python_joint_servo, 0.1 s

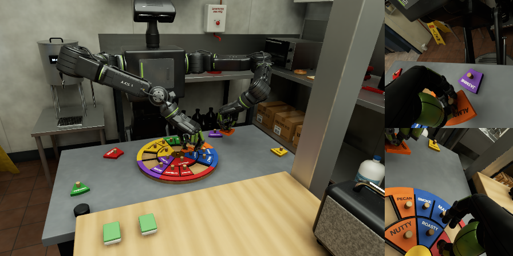R joints 107 23 -117 100 85 -30 25, 487 33 68, 4 4 -100, 52 85 5, 28, tips 15 25 124, 24 68 125, 6 68 125, -10 39 65, -21 38 59. L joints 100 55 -107 95 135 -87 -101, 385 236 75, -5 -3 -100, 70 71 -6, 2, tips 15 -39 123, 24 -60 125, 6 -51 124, -10 -43 56, -22 -41 51. Torso joints 387. Base. Camera 1225 -246 522, -84 32 -43, 34 94 3
right.servo_j([1.865, 0.399, -2.034, 1.750, 1.477, -0.526, 0.439])
right.gripper.move(0.028)
right.move_thumb(0.015, 0.025, 0.124)
right.move_index(0.024, 0.068, 0.125)
right.move_middle(0.006, 0.068, 0.125)
right.move_ring(-0.010, 0.039, 0.065)
right.move_little(-0.021, 0.038, 0.059)
left.servo_j([1.741, 0.960, -1.873, 1.650, 2.351, -1.517, -1.755])
left.gripper.move(0.002)
left.move_thumb(0.015, -0.039, 0.123)
left.move_index(0.024, -0.060, 0.125)
left.move_middle(0.006, -0.051, 0.124)
left.move_ring(-0.010, -0.043, 0.056)
left.move_little(-0.022, -0.041, 0.051)
torso.move(0.387)
base.move(0.000, 0.000, 0.000)

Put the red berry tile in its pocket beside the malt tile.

right.servo_j([1.864, 0.481, -2.018, 1.923, 1.114, -0.679, 0.945])
right.move_ring(-0.010, 0.040, 0.065)
right.move_little(-0.021, 0.039, 0.059)
left.servo_j([1.749, 0.997, -1.879, 1.723, 2.351, -1.370, -1.593])
left.gripper.move(0.000)
left.move_thumb(0.016, -0.044, 0.121)
left.move_index(0.023, -0.054, 0.123)
left.move_ring(-0.011, -0.042, 0.056)
left.move_little(-0.022, -0.042, 0.051)
torso.move(0.388)
